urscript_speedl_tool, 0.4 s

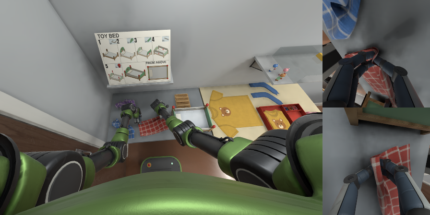R 12 974 427, 26 93 -25, 18 -30 -94, 0, tips 0 -3 144, 12 6 148, -12 11 144. L -189 975 374, 16 92 -36, 22 32 92, 0, tips 0 2 145, 12 -11 145, -12 -8 148. Base. Camera 1003, 0 88 47, 100 0 0

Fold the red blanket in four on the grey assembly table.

speedl(in_tool([0.000, 0.000, 0.000, 0.00, 0.00, 0.00]), a=5) # right
rq_move(255) # right
set_thumb([0.000, 0.000, 0.000]) # right
set_index([0.000, 0.000, 0.000]) # right
set_middle([0.000, 0.000, 0.000]) # right
speedl(in_tool([0.000, 0.000, 0.000, 0.00, 0.00, 0.00]), a=5) # left
rq_move(255) # left
set_thumb([0.000, 0.000, 0.000]) # left
set_index([0.000, 0.000, 0.000]) # left
set_middle([0.000, 0.000, 0.000]) # left
set_base([0.000, 0.000, 0.000])
